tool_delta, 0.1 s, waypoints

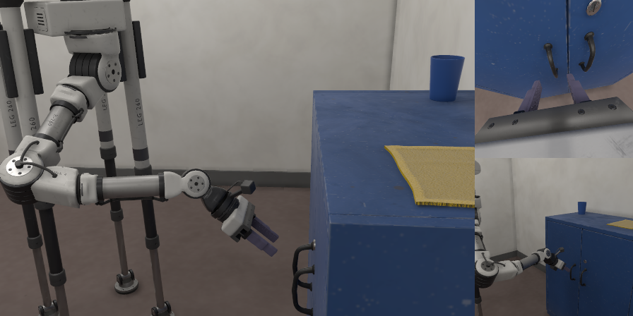R 63 554 925, 76 65 -10, -13 0 -99, 51. Camera 1171, -1 35 94, 100 3 0

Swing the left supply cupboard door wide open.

R499499514500499501500
